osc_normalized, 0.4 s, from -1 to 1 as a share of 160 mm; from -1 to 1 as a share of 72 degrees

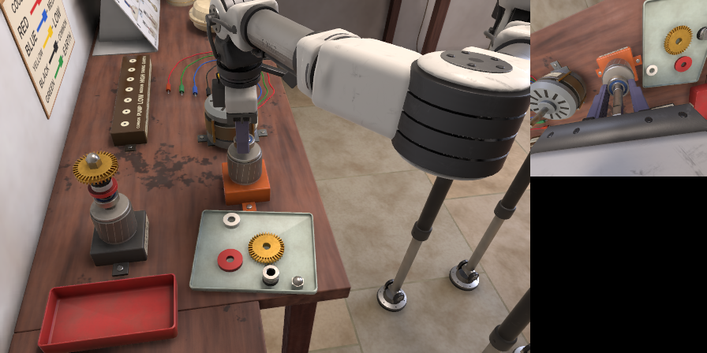R 628 -159 126, 0 0 -100, 26 97 0, 34. Camera 785 413 609, -24 -68 -70, -95 32 1

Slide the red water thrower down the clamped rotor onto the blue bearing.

[0.000, -0.003, 0.025, 0.000, 0.000, 0.000, 0.10]
